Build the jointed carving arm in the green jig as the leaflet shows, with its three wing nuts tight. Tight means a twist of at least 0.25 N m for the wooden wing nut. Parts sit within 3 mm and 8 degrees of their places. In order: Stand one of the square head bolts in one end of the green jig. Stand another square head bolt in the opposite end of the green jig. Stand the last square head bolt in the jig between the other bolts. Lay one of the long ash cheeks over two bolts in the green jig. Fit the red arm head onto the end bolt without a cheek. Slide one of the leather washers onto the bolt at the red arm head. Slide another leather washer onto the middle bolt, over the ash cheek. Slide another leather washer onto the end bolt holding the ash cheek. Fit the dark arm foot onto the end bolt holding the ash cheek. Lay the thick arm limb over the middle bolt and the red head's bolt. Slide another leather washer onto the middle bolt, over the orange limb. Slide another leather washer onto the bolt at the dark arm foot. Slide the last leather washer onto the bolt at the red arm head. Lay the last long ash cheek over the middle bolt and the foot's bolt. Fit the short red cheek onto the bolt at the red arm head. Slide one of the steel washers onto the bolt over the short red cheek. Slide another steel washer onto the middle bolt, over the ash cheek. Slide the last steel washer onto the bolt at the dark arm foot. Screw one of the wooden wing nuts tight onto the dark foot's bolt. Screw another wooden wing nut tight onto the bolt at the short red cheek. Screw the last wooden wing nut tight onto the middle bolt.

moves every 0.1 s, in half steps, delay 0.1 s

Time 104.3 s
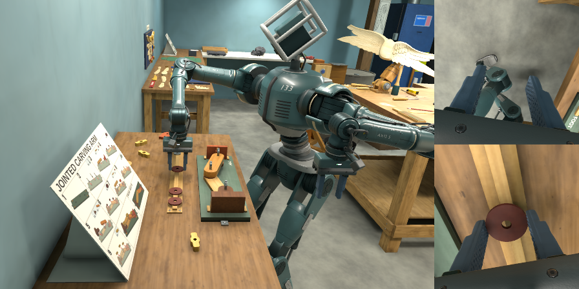C522 R471646544500600502400500491047e468561612 L590622459500600500400500493048e662580474

R555420492507500500500
R571434490510500500500e518452473
R583462490510500500500e519464460
R585488490510500500500e519478453
R569500492507500500500
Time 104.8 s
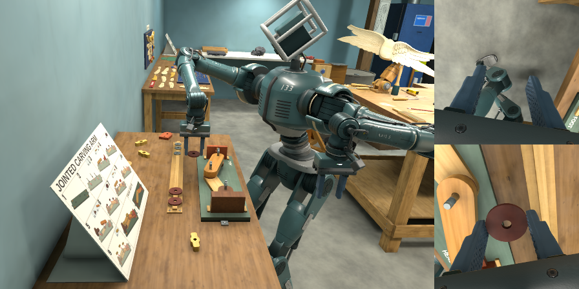C522 R490632542499600510400500491047e472550604 L590622460500600500400500493048e662580474

R544502494504500499500
R521502498
hold
hold
hold
hold
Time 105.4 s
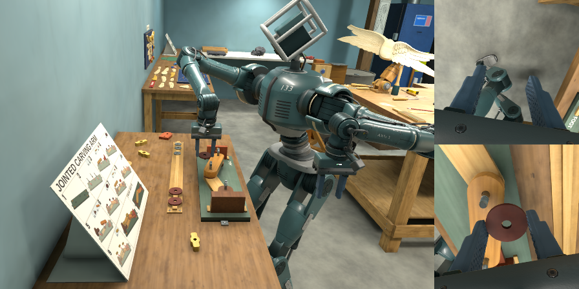C522 R496632541499599512400500491047e474550600 L590622459500600500400500493048e662580474

R512502489
R525504480
R529506478
R524506481
R515506490
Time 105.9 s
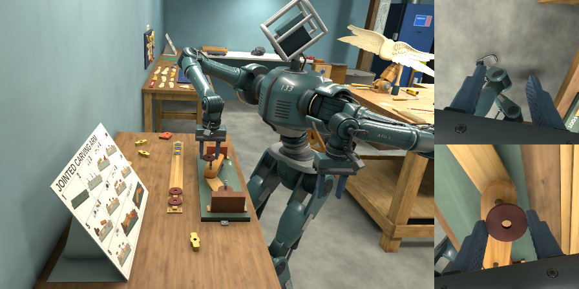C522 R501634537499599512400500491047e475550595 L590622459500600500400500493048e662580474

R508508494
R503512498
R500518500
R499528498503500501500
R501536497500500500500
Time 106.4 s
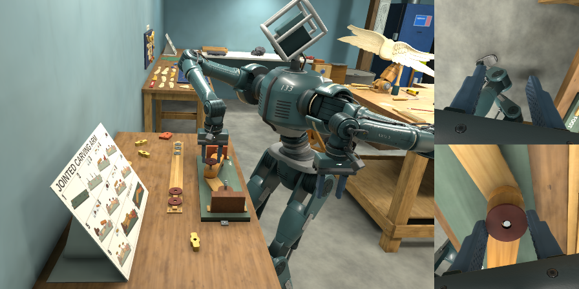C522 R502638536499599512400500491047e476553592 L590622460500600500400500493048e662580474

R500532500490500500500
R499524503479500497500
R501516502482500498500
hold
R500502500
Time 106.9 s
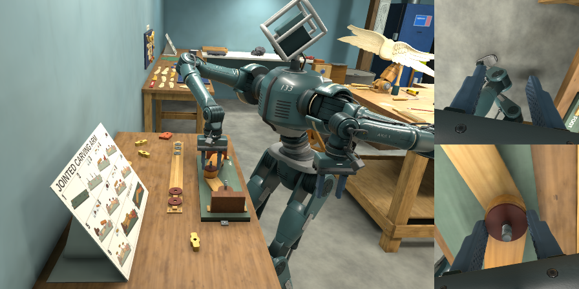C522 R503644536500600502400500491047e473555596 L590622460500600500400500493048e662580474

hold
hold
R500500500500500500514 L475502505500500500518
R500496500 L446506513
R499476498 L421508520
R498452504 L408510524
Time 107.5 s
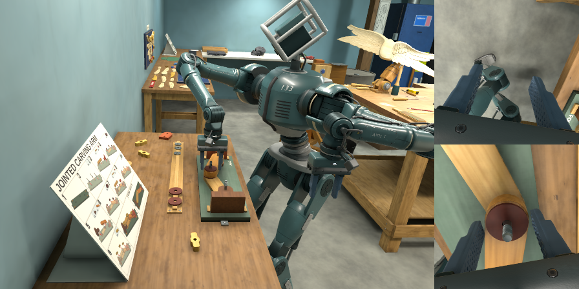C522 R503643536500600502400500491061e473554597 L583623461500600500400500493065e654577467

R490442528501502502500 L400510527
R481448554500506500500e493462565 L397510527500498500500
R474466578500510500500 L399508525
R469482593500512500500 L400510527
R467488597500512500500 L399510525499500503500e393484478
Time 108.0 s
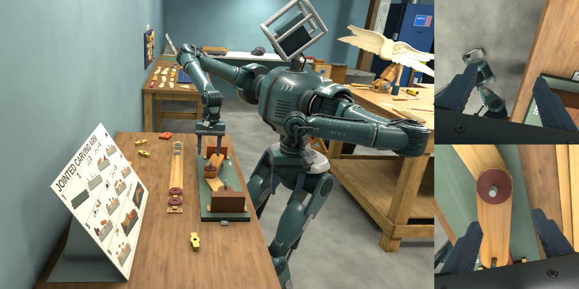C522 R498631549499600501400500496061e471547616 L555625468501600500400501492066e626571454

R465490599500512500500 L399510525e394480487
R465490599500512500500 L399508525e395490494
R465490599501512502500 L399508525498498501500e393496503
R465490599501512502500 L400510527e396494510
R465490599502512499500 L400510527
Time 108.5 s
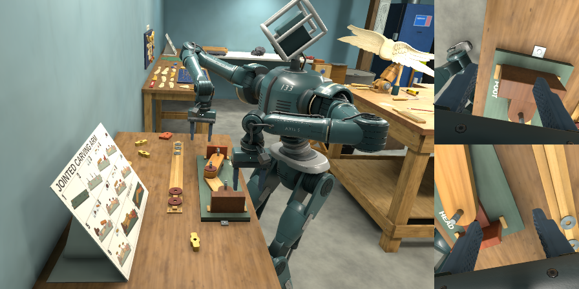C522 R489628576499600501400499508061e474550649 L528628475500600500400500491066e596568453

R464490600500512500500e544560625 L399510525
R465490599501512502500e552576615 L399510525
R465490599501512502500e563580607 L399510525
R464490600503514501500 L400510524499498503500
R462490601503514501500 L403520525
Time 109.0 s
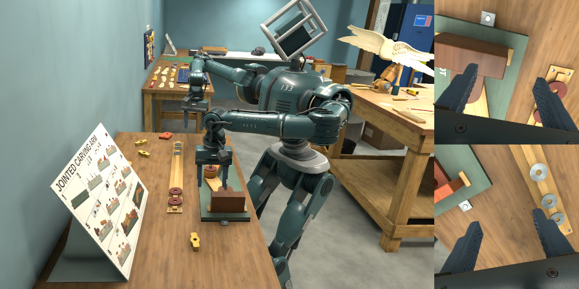C522 R480625603500600500402500519061e489570680 L500631482500600500400500491066e569570463

R464490600501512502500 L406532523
R464490597501512502500 L416544519
R469490589503512501500 L431552516
R477492569503508501500 L452548511
R484494545502504499500 L470534506
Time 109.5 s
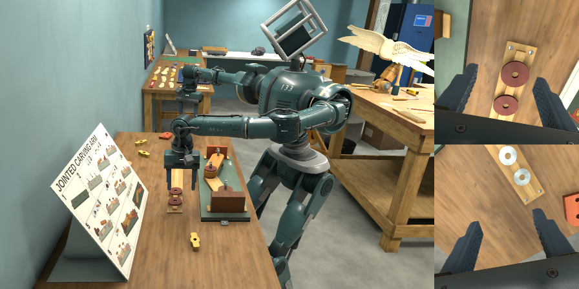C522 R472623627500600499405500530061e508586692 L478642488500600500400500490066e550578478

R491496523 L487516499
R496498508501502502500 L498506497
hold
hold
L498512508
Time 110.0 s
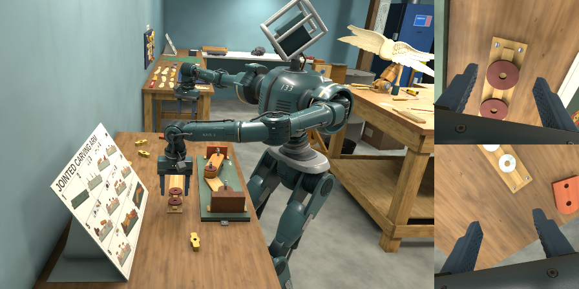C522 R470622632500600500405500531061e509587693 L475645488499600500400499490066e549579480

L498526516500500500492
L499536520
L500538517e494512509
L500530510
L499520503
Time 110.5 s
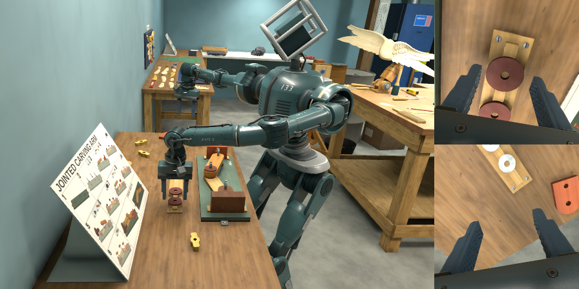C522 R470622632500600500405500531061e509587693 L475653492499600500400499490058e548583482

L500512500
hold
hold
L500498500500500500460
L500498500500500500460
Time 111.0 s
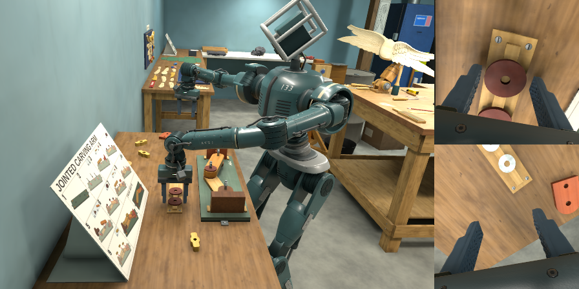C522 R470622632500600500405500531061e509587693 L475655493499600500400499490057e547584482

L500500500500500500460
L500500500500500500490
L502496499500500500490
L503480501500500500490
L508460502
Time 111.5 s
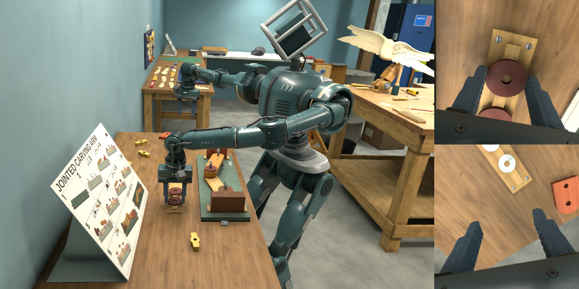C522 R470622632500600500405500531061e509587693 L475654492500600500400500490046e548583481

L528446510503500501500
L551438514506500501500
L565434517507500500500
L568434519506500498500e555460453
L572440521506500498500e556460457
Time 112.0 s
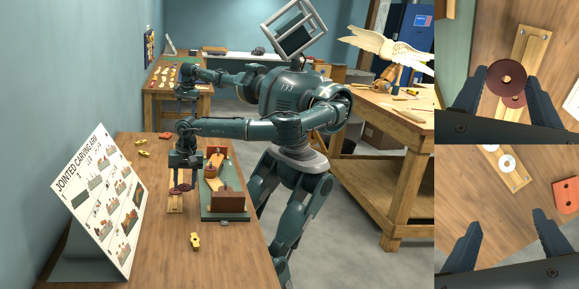C522 R470622632500600500405500531061e509587693 L486638496498600504400498490046e559573470

L578450522508500497500
L578472522509500499500
L574498520507500500500
L556510515
L536514510503500498500
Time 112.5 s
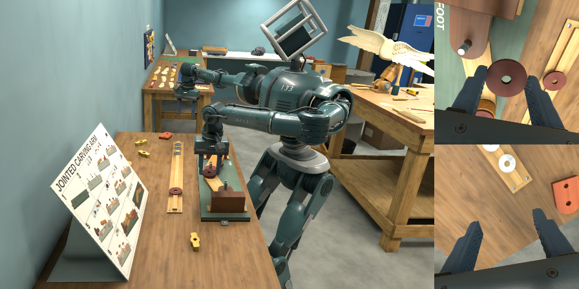C522 R470622632500600500405500531061e509587693 L506630501498600509400499490046e574571460

L516510506
hold
hold
L513502494
L525502490
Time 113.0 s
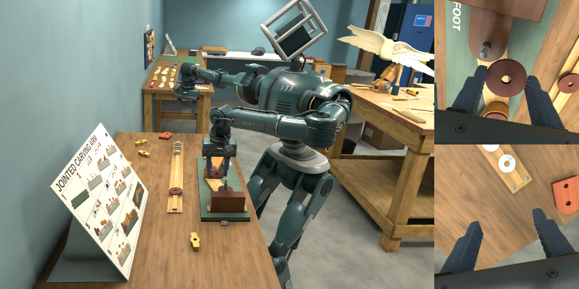C522 R470622632500600500405500531061e509587693 L509631502499599510400500490046e576572459

L528504488
L527504489
L523504491
L517504493e515496494
L511506495e508496497
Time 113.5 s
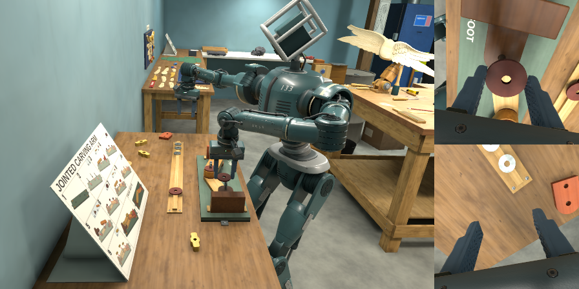C522 R470622632500600500405500531061e509587693 L517633500499599510400500490046e582572457

Re500500500 L505506497
L502512499
L500516500
L499524498
L501534497e500506500
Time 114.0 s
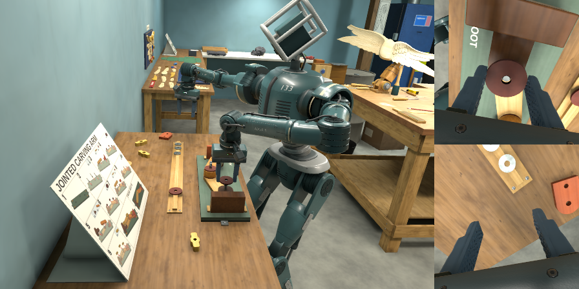C522 R470622632500600500405500531061e509587693 L518636499499599510400500490046e583574456

L500534500490500500500e486502505
L498524501478500500500
L498516501483500500500
L500508500
hold
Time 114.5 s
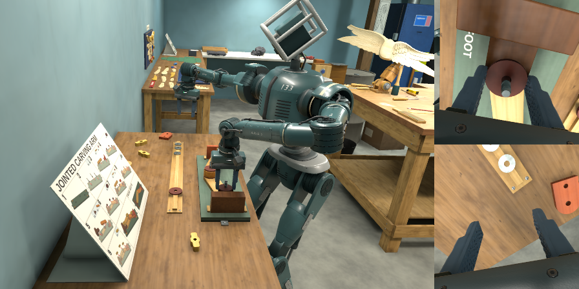C522 R470622632500600500405500531061e509587693 L517642499499600500400499490046e579574458

hold
hold
L500500500500500500514
hold
hold
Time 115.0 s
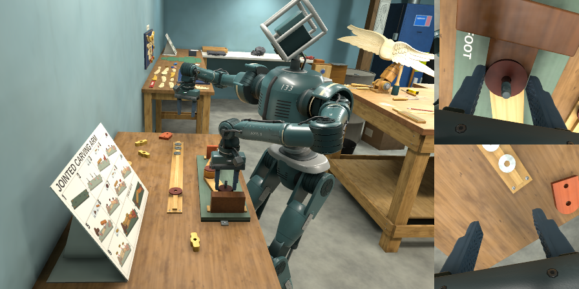C522 R470622632500600500405500531061e509587693 L518643499499600500400499490058e579574458

hold
L500496500
L500476500
L497454502500500500506
L483436504
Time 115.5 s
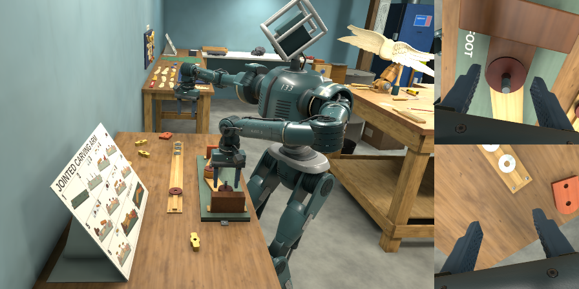C522 R470622632500600500405500531061e509587693 L517638499499600500400499490062e579572458

L463432506
L437454511
L418484515e429492538
L411518515e426506543
L414540512e428520547
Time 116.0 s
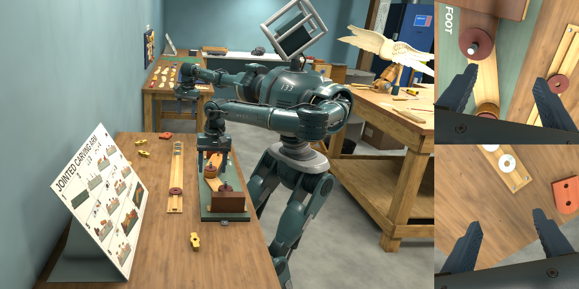C522 R470622632500600500405500531061e509587693 L500629502500600500400500490066e565569465

L417552513e436526548
L418552515
L422548514
L427544511
L445536508
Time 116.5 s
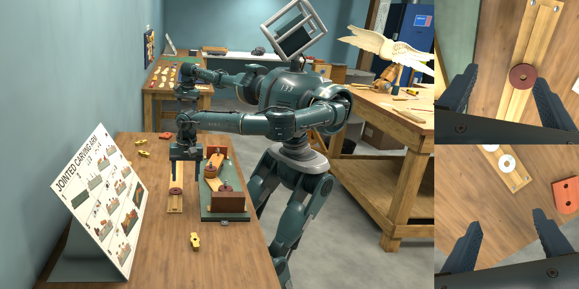C522 R470622632500600500405500531061e509587693 L478642505500600501400500490066e548577480

L465524505
L484512501
hold
hold
hold
L498522511
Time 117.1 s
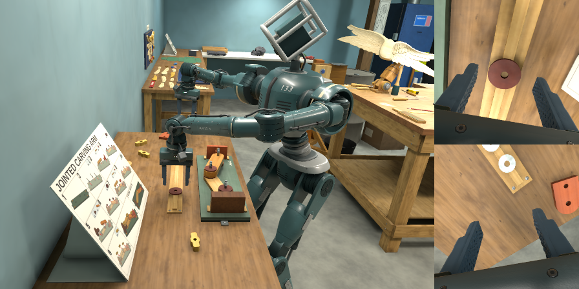C522 R470622632500600500405500531061e509587693 L474645506500600500400500490066e545579485

L497542521500502500492
L498546518
L498536508
L499520503
hold
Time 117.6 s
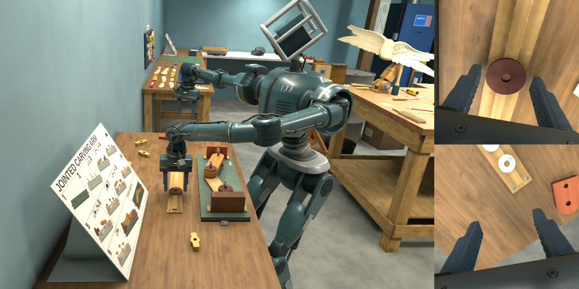C522 R470622632500600500405500531061e509587693 L473655509500600500400500491058e544585487

hold
L500498500500500500460
L500500500500500500460
L500500500500500500460
L500500500500500500460
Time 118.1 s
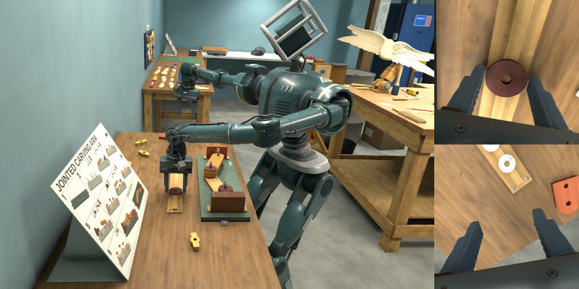C522 R470622632500600500405500531061e509587693 L473655509499600500400500491047e544584487

L500496500500500500490
L502474503502500499490
L507450510502500499490e503468491
L522430529503500501500e511454480
Re499496498 L540424548e515452473
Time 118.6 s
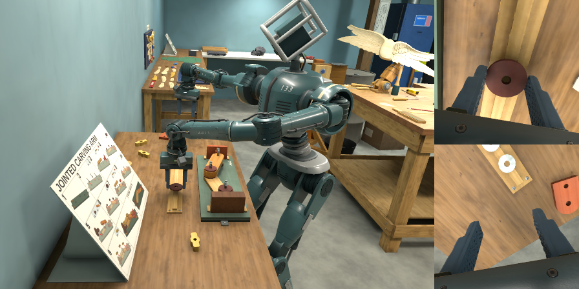C522 R470622632500600500405500531061e509586693 L475647511500600501400500491046e545579485

L552432566503500501500
L562450577506500498500
L563456583
L567468585506500498500e503480498
L569472586507500500500e503480498
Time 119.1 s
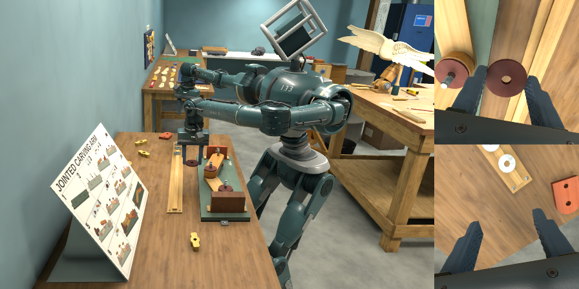C522 R470622632500600500405500531061e509587693 L490632531499600505400499491046e548570481

L567478585507500500500e498486504
L565492584507500500500e492494510
L561510579
L546520561504500499500
R500500500 L529520539
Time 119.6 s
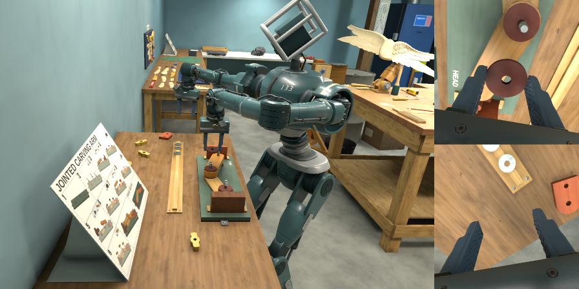C522 R470622632500600500405500531061e509587693 L507629553499600510400500491046e546570484

L514512517
hold
L500500500
hold
L499500503
L500500517
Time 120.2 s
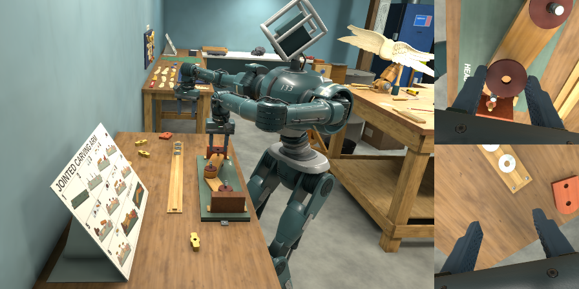C522 R470622632500600500405500531061e509587693 L510632556499599511400500491046e545571484

L502502535
L502504542
L504504541
L504504534
L502504528
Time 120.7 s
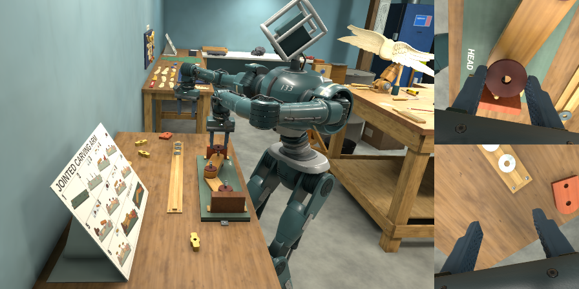C522 R470622632500600500405500531061e509587693 L511632566499599511400500491046e541571492

L501504516
L500506507
L499510503
L500516500
L501528497
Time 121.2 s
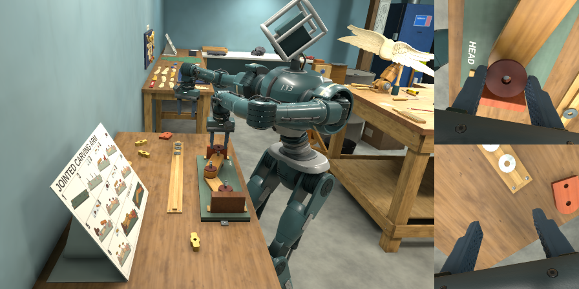C522 R470622632500600500405500531061e509587693 L511635568499599511400500491046e540573494

L501536497
L500532500490500500500e488500525
L498524501477500499500
L498514501483498500500
L500508500
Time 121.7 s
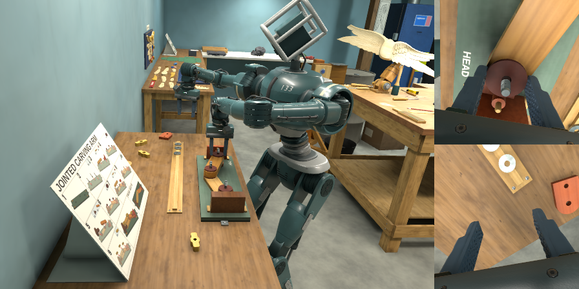C522 R470622632500600500405500531061e509587693 L511642569500600500400500491046e537573499

L500502500500500500500
hold
hold
hold
L500500500500500500514
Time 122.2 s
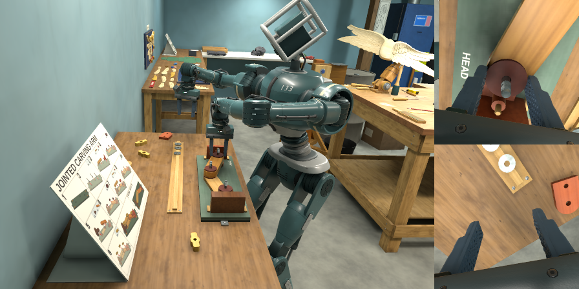C522 R470622632500600500405500531061e509587693 L511643569500600500400500490046e537573500

hold
hold
hold
L500496500
L500474500
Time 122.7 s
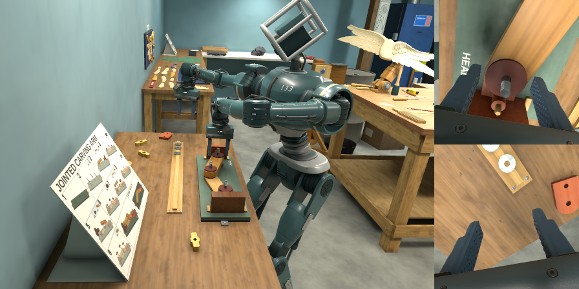C522 R470622632500600500405500531061e509587693 L511642569500600500400500490060e537573500

L502452496
L514444471
L528450445500498500500
L536468422500496500500
L543486410
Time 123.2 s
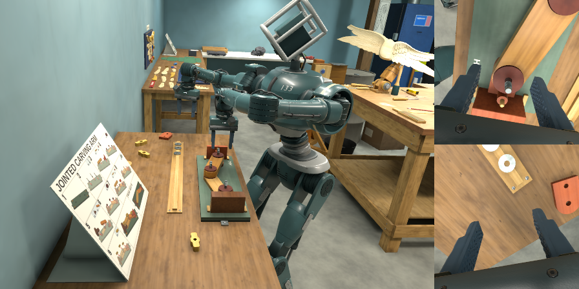C522 R470622632500600500405500531061e509587693 L516630558499600500401500489060e543567488

L547492405499496498500e565490414
L547492405499496498500e573488419
L546494404499496498500e581494423
L546494404e590496426
L547492405500496500500
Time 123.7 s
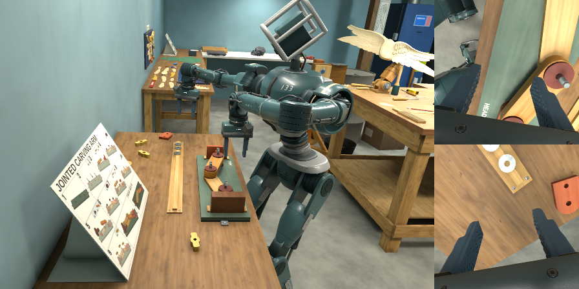C522 R470622632500600500405500531061e509587693 L529628532500600500401500486060e564565467

L547492405500496500500
L547494405499496498500
L547494405
L547494405499496498500
L547492405e616506479
